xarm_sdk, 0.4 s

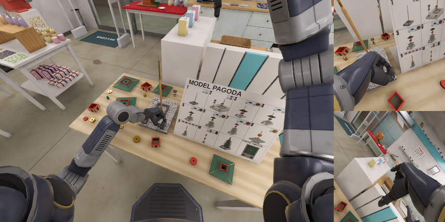R 626 -138 513, 42 -15 -89, 91 11 41, 72, tips 15 -12 123, 16 105 124, 6 44 75, -10 40 66, -22 39 60. L 426 24 80, -20 -47 -86, -93 38 1, 3, tips 16 -33 124, 17 -59 126, 6 -44 63, -10 -42 56, -22 -41 52. Base. Camera 109 1 594, 61 1 -79, 1 -100 0
right.set_servo_cartesian([626.4, -138.1, 512.6, 155.5, 10.5, 92.1])
right.set_gripper_position(637)
right.move_thumb(15.1, -12.3, 123.0)
right.move_index(15.6, 105.5, 123.8)
right.move_middle(5.9, 43.8, 74.7)
right.move_ring(-10.0, 39.8, 66.1)
right.move_little(-21.6, 38.9, 59.7)
left.set_servo_cartesian([426.0, 23.6, 80.4, 179.5, -30.4, -111.8])
left.set_gripper_position(27)
left.move_thumb(15.6, -33.4, 124.2)
left.move_index(16.9, -59.0, 126.0)
left.move_middle(6.4, -44.0, 63.0)
left.move_ring(-9.6, -41.7, 56.2)
left.move_little(-21.7, -41.4, 51.5)
base.move(0.0, 0.0, 0.0)

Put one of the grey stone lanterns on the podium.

right.set_servo_cartesian([626.1, -137.9, 512.9, 155.5, 10.5, 92.1])
right.set_gripper_position(636)
right.move_thumb(14.9, -11.9, 123.1)
right.move_index(15.8, 105.6, 124.2)
right.move_middle(5.9, 43.8, 74.6)
right.move_ring(-10.0, 39.9, 66.0)
right.move_little(-21.6, 39.1, 59.5)
left.set_servo_cartesian([444.7, 29.1, 73.3, 180.0, -30.3, -109.1])
left.set_gripper_position(0)
left.move_thumb(17.8, -48.3, 119.3)
left.move_index(17.8, -44.6, 121.0)
left.move_middle(6.4, -45.0, 62.3)
left.move_ring(-10.6, -43.6, 55.4)
left.move_little(-21.7, -41.4, 50.6)
